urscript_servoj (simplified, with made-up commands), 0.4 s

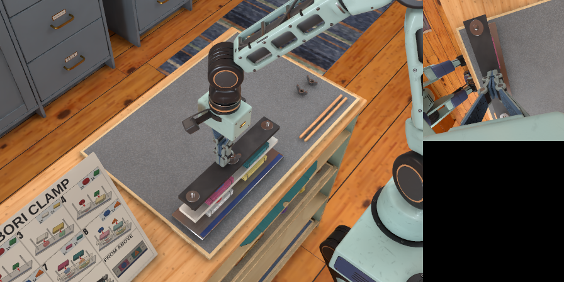R joints 23 24 49 118 -24 48 -50, 416 127 155, 0 0 -100, 100 0 0, 0. Torso joints 310. Base. Camera -1 648 1064, 40 -47 -79, -75 -66 0
servoj([0.4057, 0.4144, 0.8546, 2.0681, -0.4205, 0.8424, -0.8753])
rq_move(255)
set_torso([0.310])
set_base([0.000, 0.000, 0.0000])

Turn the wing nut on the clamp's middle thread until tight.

servoj([0.5343, 0.3980, 0.8554, 2.0904, -0.4092, 0.8254, -1.0050])
